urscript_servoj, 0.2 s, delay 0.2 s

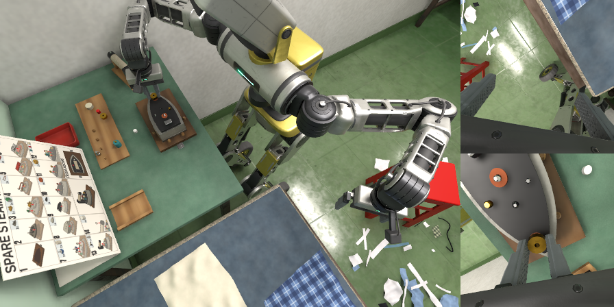R joints 82 70 -72 130 -86 100 -6, 328 -261 103, 0 -1 -100, 92 -40 0, 24. L joints 90 144 -71 132 -77 104 -155, 89 479 147, 0 0 -100, 57 -82 0, 110. Torso joints 370. Base. Camera 463 395 863, -25 -35 -90, -79 61 -1
servoj([1.4236, 1.2219, -1.2572, 2.2724, -1.4976, 1.7423, -0.1103]) # right
rq_move(198) # right
servoj([1.5698, 2.5183, -1.2333, 2.3124, -1.3363, 1.8180, -2.7075]) # left
rq_move(0) # left
set_torso([0.370])
set_base([0.000, 0.000, 0.0000])

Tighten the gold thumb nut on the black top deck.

servoj([1.4155, 1.2177, -1.2713, 2.2681, -1.5093, 1.7293, 0.7293]) # right
rq_move(255) # right
servoj([1.5735, 2.5206, -1.2536, 2.3169, -1.3504, 1.8068, -2.7091]) # left
set_torso([0.375])
